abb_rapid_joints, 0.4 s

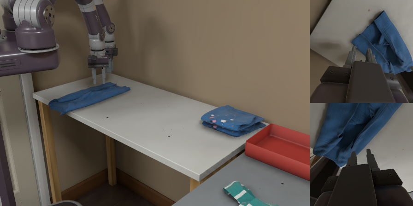R joints -46 53 33 65 1 30 -25, 371 132 100, -1 -1 -100, 94 -33 -1, 32. L joints 14 54 28 72 0 26 -46, 488 295 98, 0 0 -100, -54 -84 0, 32. Torso joints 849. Base. Camera -129 -1343 624, 44 81 -38, 88 -48 0
T_ROB_R: MoveAbsJ [-45.9,52.6,33.3,65.4,0.6,29.5,-25.1], vmax, fine, tool0;
T_ROB_R: g_MoveTo 32.2;
T_ROB_L: MoveAbsJ [13.8,54.3,28.0,72.0,-0.3,25.7,-46.4], vmax, fine, tool0;
T_ROB_L: g_MoveTo 31.5;
Set_torso [848.9];
Set_base [0.0,0.0,0.0];

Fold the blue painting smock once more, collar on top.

T_ROB_R: MoveAbsJ [-43.7,60.0,27.4,56.8,0.1,36.4,-40.5], vmax, fine, tool0;
T_ROB_L: MoveAbsJ [15.0,54.8,27.7,71.4,0.0,26.3,-62.2], vmax, fine, tool0;
